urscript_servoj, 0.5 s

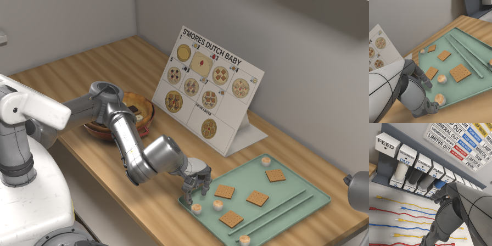R joints 64 71 -38 81 -115 80 -145, 714 -411 236, 0 0 -100, 97 -26 0, 104, tips 9 -10 133, 25 112 135, 7 113 135, -11 113 131. L joints 61 47 -74 137 35 -108 112, 531 119 66, 0 1 -100, -96 -30 0, 23, tips 14 -24 134, 16 -78 136, 7 -47 80, -11 -43 71. Torso joints 687. Base. Camera -81 -942 1163, 39 72 -57, 87 -48 -1
servoj([1.1137, 1.2429, -0.6699, 1.4204, -2.0149, 1.3974, -2.5252]) # right
rq_move(0) # right
set_thumb([0.009, -0.010, 0.133]) # right
set_index([0.025, 0.112, 0.135]) # right
set_middle([0.007, 0.113, 0.135]) # right
set_ring([-0.011, 0.113, 0.131]) # right
servoj([1.0614, 0.8237, -1.2980, 2.3962, 0.6147, -1.8763, 1.9520]) # left
rq_move(199) # left
set_thumb([0.014, -0.024, 0.134]) # left
set_index([0.016, -0.078, 0.136]) # left
set_middle([0.007, -0.047, 0.080]) # left
set_ring([-0.011, -0.043, 0.071]) # left
set_torso([0.687])
set_base([0.000, 0.000, 0.0000])

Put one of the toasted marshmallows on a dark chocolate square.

servoj([1.0546, 0.8232, -1.3019, 2.3947, 0.6033, -1.8701, 1.9540]) # left
rq_move(198) # left
set_thumb([0.014, -0.023, 0.134]) # left
set_index([0.016, -0.079, 0.135]) # left
set_base([0.000, 0.000, 0.0001])
